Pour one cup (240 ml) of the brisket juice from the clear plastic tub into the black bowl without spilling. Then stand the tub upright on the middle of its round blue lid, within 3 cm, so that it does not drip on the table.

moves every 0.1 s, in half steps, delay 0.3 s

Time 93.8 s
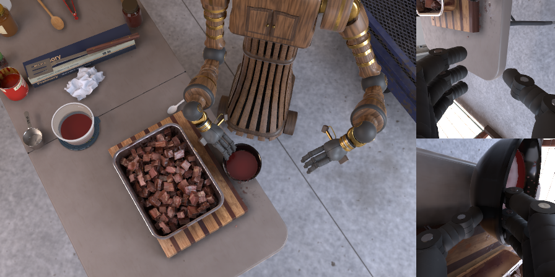C569 R505984425556570455554428456001t500488643i523512647m500508647r477513648e495972530 L581952400432568474562573529039t500529645i523471646m500472647r477472647e650955484

R477476523493498491500
R471474528493496491500
R466470532493494491500
R459464535494494489500
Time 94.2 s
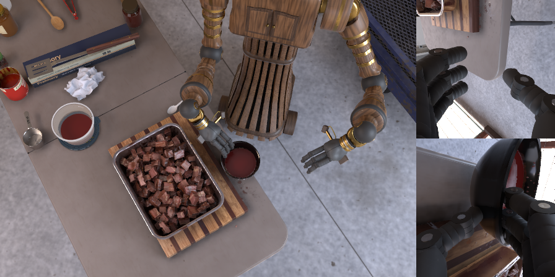C569 R503982427558567454552426458001t500488643i523512647m500508647r477513648e490973532 L581952400432568474562573529039t500529645i523471646m500472647r477472647e650955484

R453460537494494489500
R450460540494492492500t500523489i500480489
R447460542494492492500
R444460542495492494500
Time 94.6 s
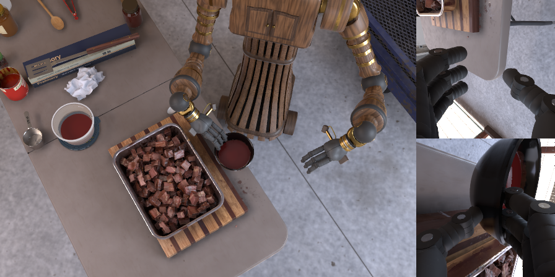C569 R496976434564562453549421463001t500488643i523512647m500508646r477513648e478973538 L581952400432568474562573529039t500529645i523471646m500472647r477472647e650955484

R443460540496490495500
R441462539498490497500
R441466539498490497500
R440468537499492496500
